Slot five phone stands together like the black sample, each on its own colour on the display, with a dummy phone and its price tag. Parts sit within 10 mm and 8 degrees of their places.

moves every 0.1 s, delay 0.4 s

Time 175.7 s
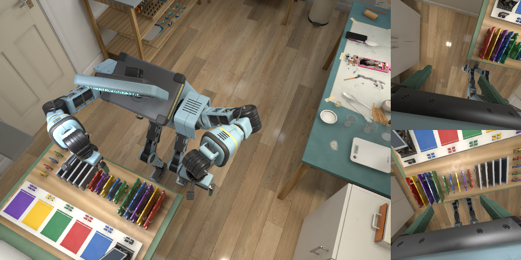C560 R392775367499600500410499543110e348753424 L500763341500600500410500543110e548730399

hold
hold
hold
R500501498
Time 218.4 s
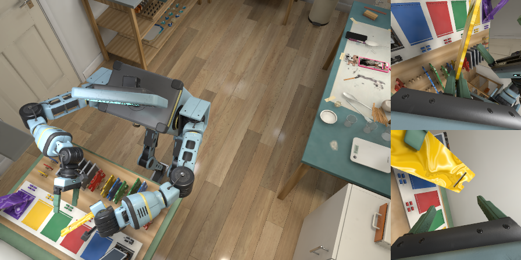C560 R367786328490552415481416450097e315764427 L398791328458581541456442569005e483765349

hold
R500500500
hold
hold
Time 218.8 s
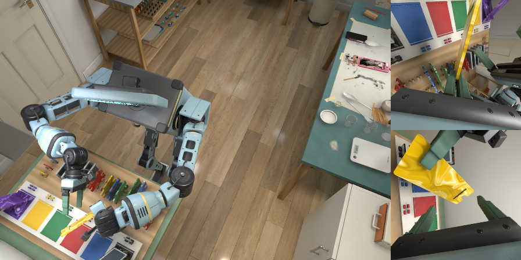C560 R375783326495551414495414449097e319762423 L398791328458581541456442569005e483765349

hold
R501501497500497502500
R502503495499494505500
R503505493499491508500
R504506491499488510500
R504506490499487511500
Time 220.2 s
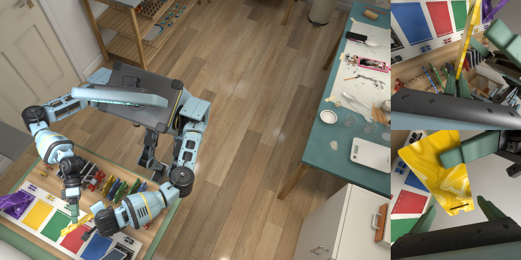C560 R378788318509550414536418456097e320763422 L398791328458581541456442569005e483765349

hold
hold
R500499500500500500460
R500499500500500500460
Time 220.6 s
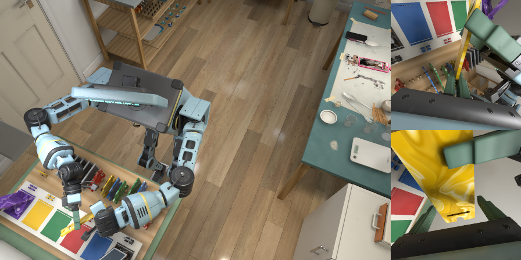C560 R379792313512550414543420459097e323763419 L398791328458581541456442569005e483764349

R500500500500500500460
R500500500500500500490
R500500501500500500490 L500500500500500500525
R500500501500500500490
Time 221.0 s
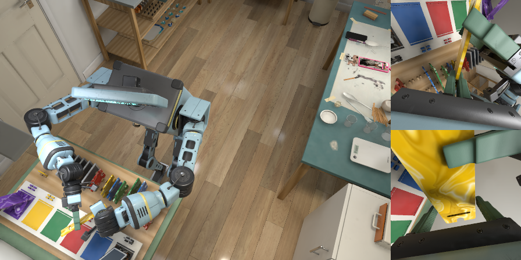C560 R379792312512550414543420459083e323763419 L398791328458581541456442569005e483765349

R500500500
hold
R499499499 L501499499
R489496492500500499500 L505491496
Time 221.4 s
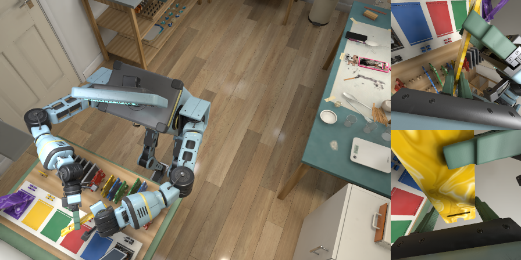C560 R379792313512550414543420459080e323763419 L398791328458581541456442569018e483765349

R480493486502502498500 L509484494500500499494
R482493492505505494500 L512487499498497496500
R491492501508508490500 L514495508496494493500
R496492507510511488500 L514503516494491491500e525487501
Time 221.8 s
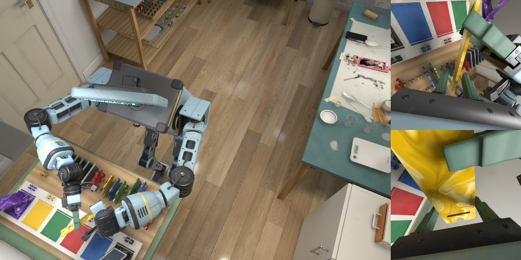C560 R379792312512550414543420459080e323764419 L399791328458581541456442569030e483765349

R499492509511511488500 L512510521494490489500e523486503
R499493510511510488500 L510513523494491489500e519487504
R499492509510510488500 L509513523494491489500
R499494510510510488500 L510514523494491489500
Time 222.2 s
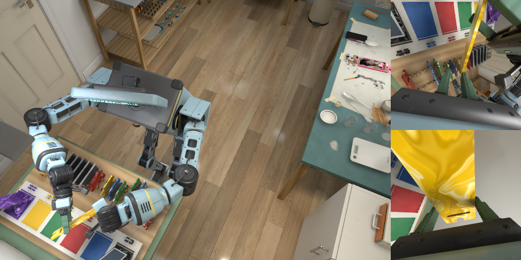C560 R372788310510556418530420448080e324762419 L404786329461585535448449568024e487761349

R500493510510510488500 L510514523494491489500
R500493510511510488500 L510513523494490489500
R500493509510510488500e505493498 L509513523494490489500
R500493509510511488500e504493500 L507514525494491489500
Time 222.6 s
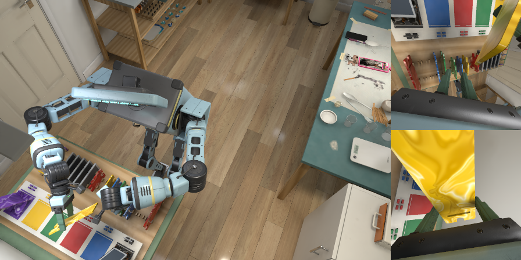C560 R371786314509567427506426433080e325759418 L409792339472594521431465563024e496755351

R500493510511511488500e504494500 L503516527495491489500
R500493510511510488500e504495499 L494518529495492491500
R500492509510510487500 L483521529496494493500
R500492509510510488500 L474521526497496495500e462495506
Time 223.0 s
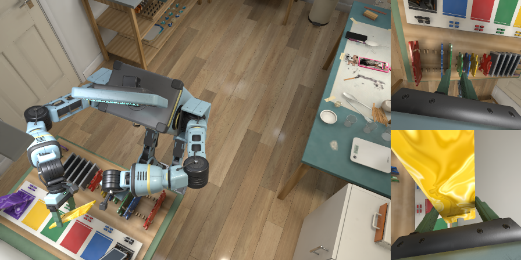C560 R371782318512576436482439423080e327757418 L413798349486599508418484554024e498750353

R500493509510510488500 L468520523499498497500e459499507
R501492509510510488500 L465518521
R501492510510510488500 L465519520500500500500
R501492509510509489500 L470522516
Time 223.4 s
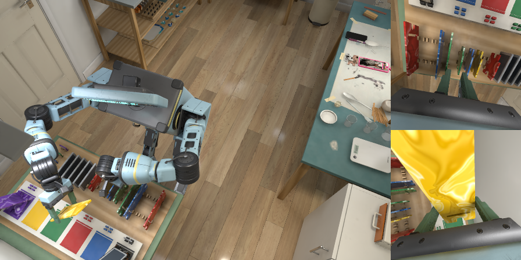C560 R371779322518583447459457420080e329755417 L409807361498600500411498546024e489745355

R500493508509508490500 L478524512
R501496505506506493500 L488520506
R501498503503503496500 L496514502
L499507500
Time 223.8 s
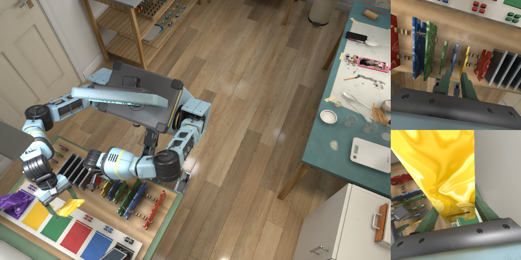C560 R372776326526587457441479422080e330754417 L394815371500600499410500545024e471747358

R500499500
hold
hold
R500500500500501500500 L501500500
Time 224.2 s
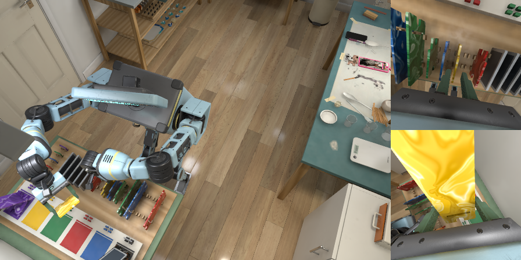C560 R372774328531587462434491426080e330754417 L389823373500600499411500545024e464752359

hold
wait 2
R501499500502502497500 L500510501e498500501
R501499501504504494500 L501521502499501499500
R501500501507506492500 L502527502
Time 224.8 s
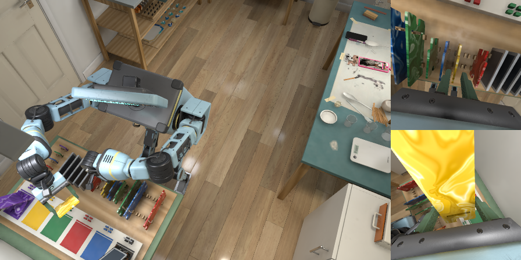C560 R372774328530587462433491426080e330754417 L389823373500600499411500545024e464752358

R501500501509508491500e505499497 L502527501
R502500501509509490500 L501520501
R501498502509509490500 L501511501500500500476
R501499502509509489500 L500505501
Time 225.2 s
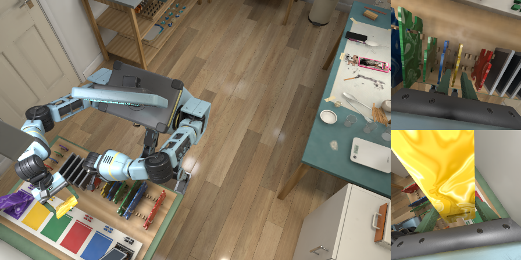C560 R372774329534587464430498429080e330754416 L390829373501600498411501546024e462753359

R502499501509509489500 L500499500
R502500501509508491500 L500487500
R502499501507507492500 L500473500
R501498501504505495500 L501459500e507478506
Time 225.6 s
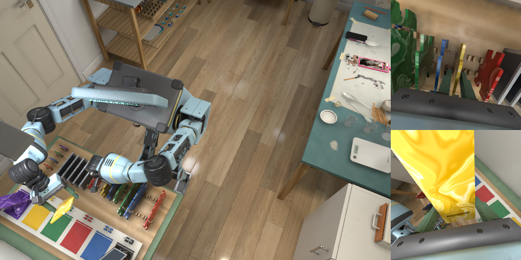C560 R373774329543586471422519440080e332755415 L390837374501600498411501546013e461757358

R499499500502503497500 L501451499499501500500
L500456495496504501500
L499467491493508502500
L499481487490511503500
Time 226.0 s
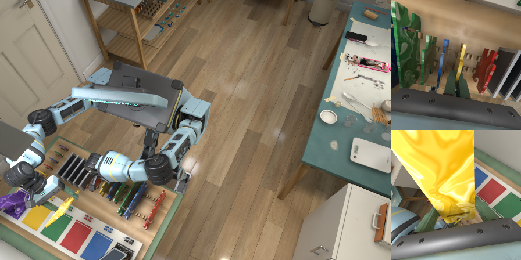C560 R373774329551582476419536453080e333757413 L390829374501600498411501546005e462755358

L499493485488513504500
L499497485487513505500e509490502
L499497486487513505500e509491502
L499497486488513504500e509493501
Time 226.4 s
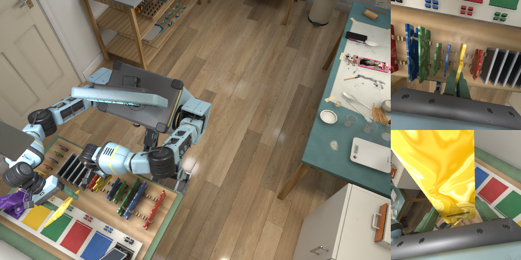C560 R373774329552582476419538455080e333757413 L390812371498600490415503553005e466745361

R500500500501500500500 L499497485488513504500
L498496485487513504500
L499497486488513504500
L498496486488513505500
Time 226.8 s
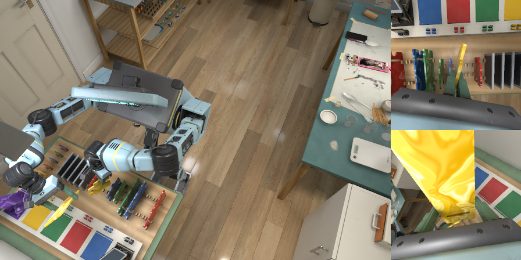C560 R373774329552582476419538455080e333757413 L390810365487596473427509568005e470741362

L498496486487513505500
L498496487487512504500
L498495487488513504500
L498495487488513504500e514498498
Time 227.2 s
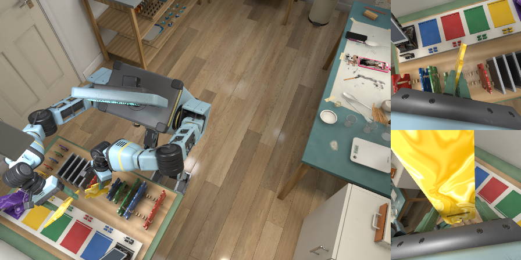C560 R373774329552582477419538455080e333757413 L389809358475588460441519579005e474739361

L499496487488513504500e513499498
L498496487488513505500e514503496
L498496487488513505500
L499496488487513504500
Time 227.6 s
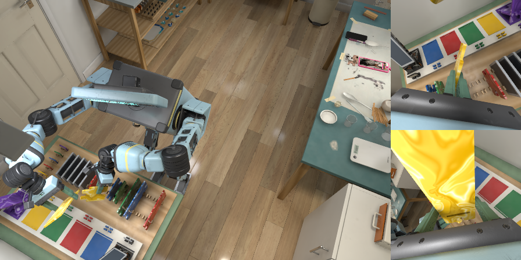C560 R373774329552582476419538455080e333757413 L388807352460578451456531584005e479739360

L499495488488512504500
L498495488488512504500
L498495488488513504500
L498495488487513505500
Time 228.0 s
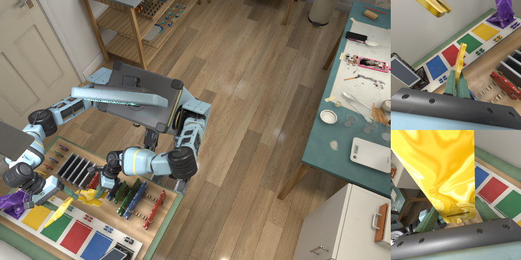C560 R373774329552582477419538455080e333757413 L387805346445565447471544585005e486740358

L499495489488513505500
L499495490489512504500e516512495
L499496491490510503500
L499497494493507502500
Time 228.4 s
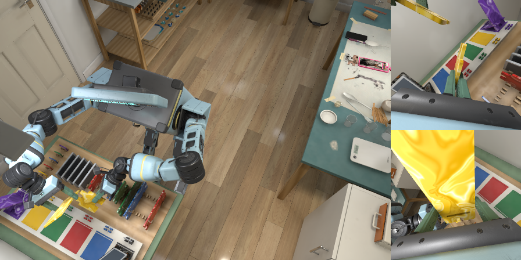C560 R373774329552582476419538455080e333757413 L386803341431551448484558580005e493744355

L500499496496504502500
L500499499498502501500
hold
hold
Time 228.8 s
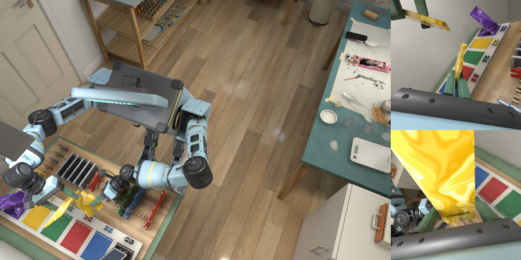C560 R373774329552582477419538455080e333757413 L386801337421539454493570571005e500750353

hold
hold
L500492493
L500483486499501499500
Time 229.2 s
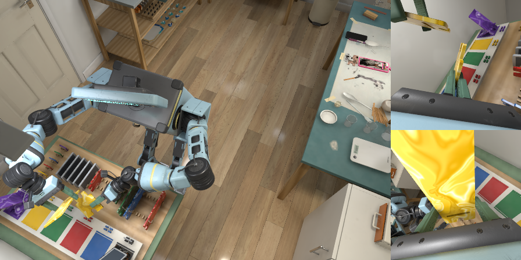C560 R373774329552582477419538455080e333757413 L386801337419537455495572570005e501752352

L500478482498501498500
L500478482498501498500
L500479483498500498500e502487507
L500482485499500498500e503493504
L500488490e502498501
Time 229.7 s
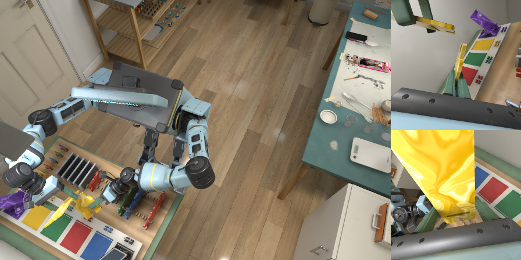C560 R373774329552582477419538455080e333757413 L385797334419538455495572569005e502749353

L500493495499500500500e502502499
hold
hold
L500499500
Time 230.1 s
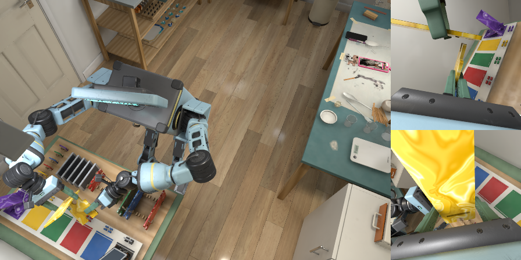C560 R373774329552582477419538455080e333757413 L385789326420539455498574567005e503743356

hold
hold
hold
hold
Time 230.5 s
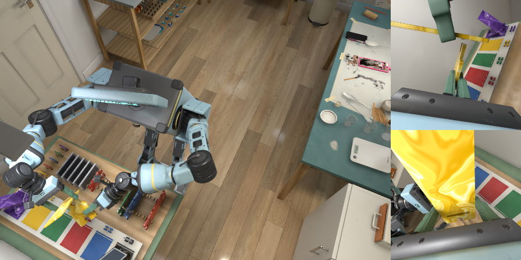C560 R373774329552582477419538455080e333757413 L385787325420539455498574567005e503744356

L500499500
L499497500
L498496501501500500500e500502499
L497496502e500505497
L497497503
L497496503
L497497504
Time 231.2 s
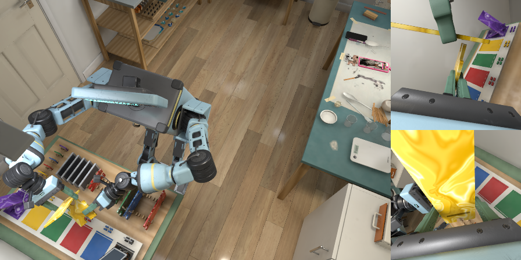C560 R373774329552582477419538455080e333757413 L385786325420539455498574567005e503743356

L496496504
L496496504
L496496504
L495495505
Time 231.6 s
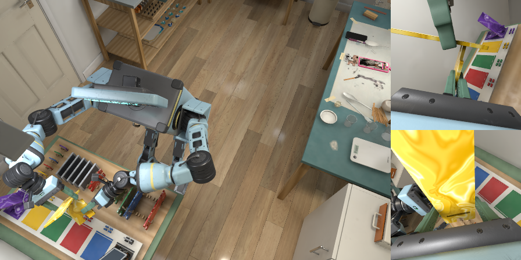C560 R373774329552582477419538455080e333757413 L384785326420540455498574568005e503744356

L495495505
L495495505
L496495505
L496495505
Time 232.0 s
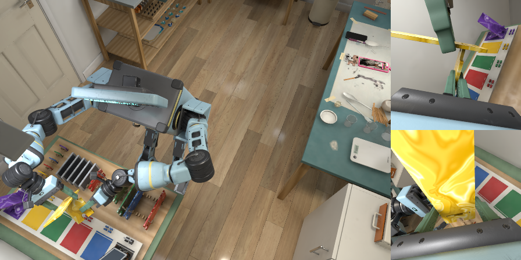C560 R373773330552582477419538455080e333757413 L383784327421540454498574568005e501743356

L495495505
L495495506
L495495506
L496495505
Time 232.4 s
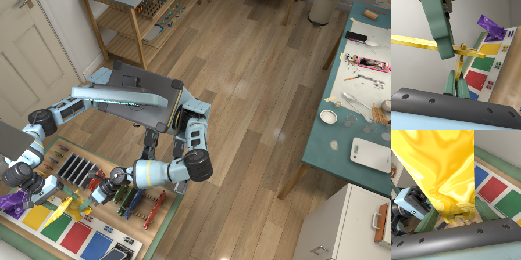C560 R373773330552582477419538455080e333756413 L381782329421540454498574568005e500742357

hold
hold
hold
L498498502500501501540
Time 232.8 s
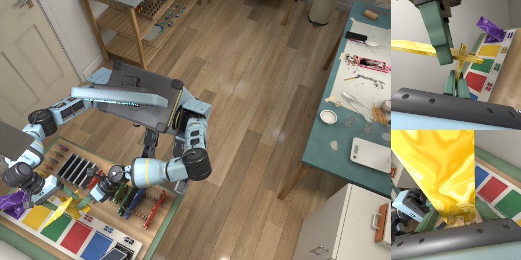C560 R373773330552582477419538455080e333756413 L380781330421540454498574568005e499741357

hold
hold
hold
hold
hold
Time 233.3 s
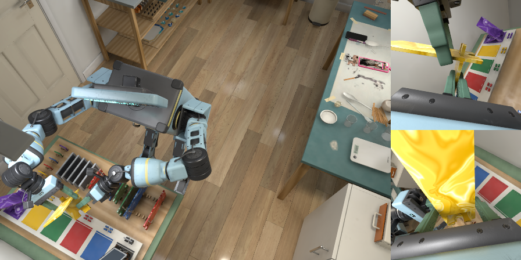C560 R373773330552582477419538455080e333756413 L380780330420540455498574568013e499741357

R495502503499502501500 L506497504
R486507507497505502500 L517492510e520503500
R477513511495509503500 L526490516502498499479e527506500
R469518515494513505500e461505534 L530495519505494498500e526506501
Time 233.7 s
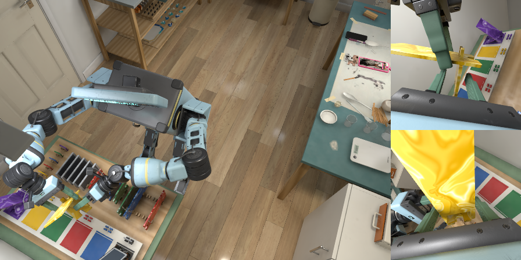C560 R373774329552582476419538455080e333757413 L379780331420539455498574568045e499741357

R464520518494515506500e462505539 L526502518508490497500e515507499
R462520519493515505500e466506540 L519511514511488497500e503505498
R462521518493515505500 L513516512513487496500
R462521518494515506500 L511517511513486496500
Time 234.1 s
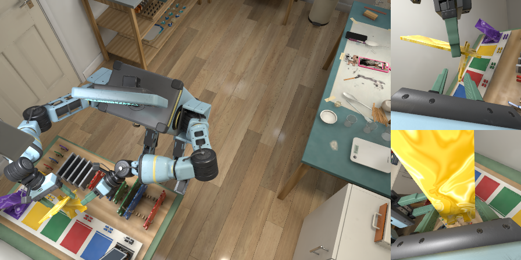C560 R366778333546583467413532462080e325758419 L388777335421541454497572569031e506742357

R463521519494515506500 L512516512513486496500e490504496
R463520519493515506500 L512515511513486496500e491506495
R462520519493515506500 L512517511513486496500
R462520520494515506500 L512516512512486496500
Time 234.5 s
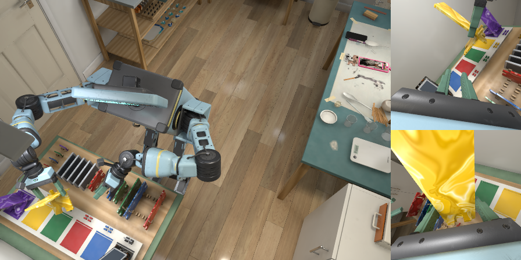C560 R349788341529581449404522481080e310761437 L396782342433553448486560579024e509744357

R462521517494515506500 L512515513512486496500
R463523512494515506500e493509523 L512516513513486496500
R465525503495516506500 L513516513513486496500
R468527492495516506500 L513516512513487496500
